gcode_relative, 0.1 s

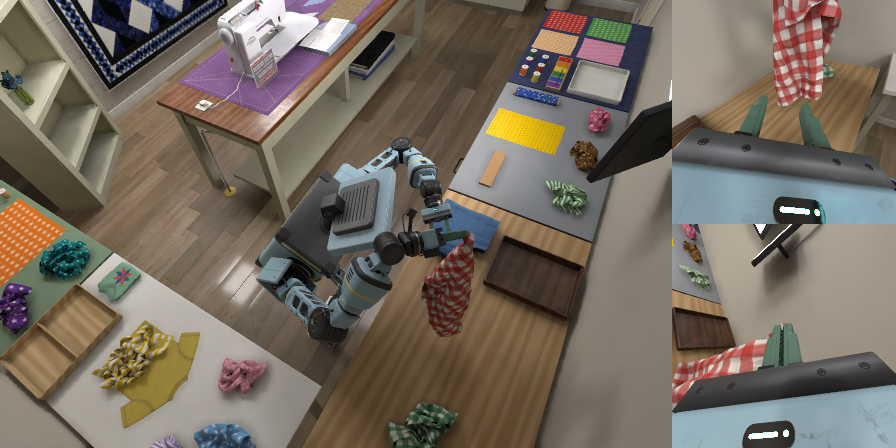R 571 -20 683, 73 67 -10, 35 -25 91, 3. L 492 198 309, 58 -79 -23, -81 -50 -32, 45. Base. Camera 609 -642 1576, -34 46 -82, 87 49 -8

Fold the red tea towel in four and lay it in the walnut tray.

T1 G91 G1 X0.0 Y0.0 Z0.0 A0.0 B0.0 C0.0 S0.4
T2 G91 G1 X2.9 Y-3.9 Z1.0 A-3.7 B0.1 C-1.7 S45.1
